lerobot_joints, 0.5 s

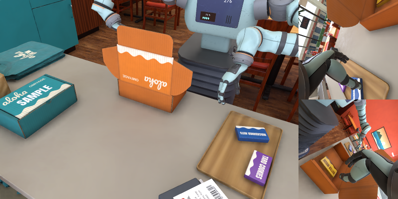R joints 36 99 -36 119 155 -58 -69, 391 -274 975, 20 18 -96, -6 98 17, 30, tips 12 18 104, 17 61 105, 3 61 105. L joints 65 63 -64 135 70 -99 86, 430 155 915, 9 24 -97, -89 45 4, 74, tips 12 4 104, 17 -83 105, 4 -82 105. Torso joints 232. Base. Camera 1125 189 1373, -71 -36 -60, -46 89 1
{"right_j1.pos": 35.8, "right_j2.pos": 99.2, "right_j3.pos": -36.0, "right_j4.pos": 119.1, "right_j5.pos": 154.6, "right_j6.pos": -57.5, "right_j7.pos": -69.2, "right_grip.pos": 37, "right_thumb_x.pos": 12.5, "right_thumb_y.pos": 18.2, "right_thumb_z.pos": 104.2, "right_index_x.pos": 17.4, "right_index_y.pos": 60.5, "right_index_z.pos": 104.7, "right_middle_x.pos": 3.1, "right_middle_y.pos": 60.8, "right_middle_z.pos": 105.1, "left_j1.pos": 65.0, "left_j2.pos": 62.6, "left_j3.pos": -63.8, "left_j4.pos": 135.2, "left_j5.pos": 69.9, "left_j6.pos": -98.9, "left_j7.pos": 85.8, "left_grip.pos": 91, "left_thumb_x.pos": 12.5, "left_thumb_y.pos": 3.7, "left_thumb_z.pos": 104.4, "left_index_x.pos": 17.3, "left_index_y.pos": -82.8, "left_index_z.pos": 105.0, "left_middle_x.pos": 3.8, "left_middle_y.pos": -82.1, "left_middle_z.pos": 105.2, "t1.pos": 232.2, "forward.pos": 0.0, "left.pos": 0.0, "turn_left.pos": 0.0}

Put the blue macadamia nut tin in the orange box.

{"right_j1.pos": 35.7, "right_j2.pos": 99.2, "right_j3.pos": -36.0, "right_j4.pos": 119.2, "right_j5.pos": 154.6, "right_j6.pos": -57.5, "right_j7.pos": -69.2, "right_grip.pos": 37, "right_thumb_x.pos": 12.7, "right_thumb_y.pos": 18.5, "right_thumb_z.pos": 104.2, "right_index_x.pos": 17.4, "right_index_y.pos": 59.8, "right_index_z.pos": 104.7, "right_middle_x.pos": 3.1, "right_middle_y.pos": 60.9, "right_middle_z.pos": 105.0, "left_j1.pos": 63.3, "left_j2.pos": 65.0, "left_j3.pos": -65.0, "left_j4.pos": 126.5, "left_j5.pos": 76.0, "left_j6.pos": -115.0, "left_j7.pos": 120.1, "left_grip.pos": 91, "left_thumb_x.pos": 12.6, "left_thumb_y.pos": 4.1, "left_thumb_z.pos": 104.4, "left_index_x.pos": 17.3, "left_index_y.pos": -82.7, "left_index_z.pos": 105.0, "left_middle_x.pos": 3.8, "left_middle_y.pos": -82.3, "left_middle_z.pos": 105.2, "t1.pos": 232.2, "forward.pos": -0.1, "left.pos": 0.0, "turn_left.pos": 0.0}
